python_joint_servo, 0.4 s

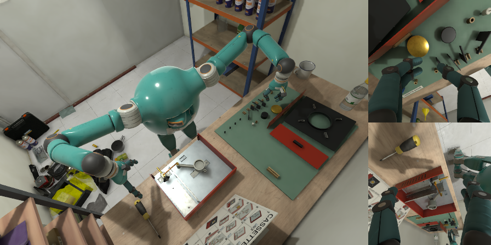R joints 135 113 -85 119 -55 94 50, 364 -333 202, 7 26 -96, -98 20 -1, 126, tips 0 -75 145, 12 74 147, -12 74 147. L joints 116 127 -90 118 -74 90 -103, 327 492 91, -1 -1 -100, -48 -88 1, 29, tips 0 24 146, 12 -22 147, -12 -22 147. Torso joints 411. Base. Camera 727 -192 972, -52 18 -83, 51 85 -13
right.servo_j([2.361, 1.979, -1.491, 2.082, -0.953, 1.638, 0.881])
right.gripper.move(0.126)
right.move_thumb(0.000, -0.075, 0.145)
right.move_index(0.012, 0.074, 0.147)
right.move_middle(-0.012, 0.074, 0.147)
left.servo_j([2.021, 2.215, -1.575, 2.055, -1.285, 1.566, -1.806])
left.gripper.move(0.029)
left.move_thumb(0.000, 0.024, 0.146)
left.move_index(0.012, -0.022, 0.147)
left.move_middle(-0.012, -0.022, 0.147)
torso.move(0.411)
base.move(0.000, 0.000, 0.000)

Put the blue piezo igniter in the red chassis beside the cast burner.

right.servo_j([2.364, 1.978, -1.488, 2.081, -0.952, 1.642, 0.883])
right.move_thumb(0.000, -0.076, 0.145)
right.move_index(0.012, 0.074, 0.146)
right.move_middle(-0.012, 0.074, 0.146)
left.servo_j([1.998, 2.348, -1.646, 1.882, -1.324, 1.562, -2.430])
left.move_thumb(0.000, 0.023, 0.146)
torso.move(0.410)
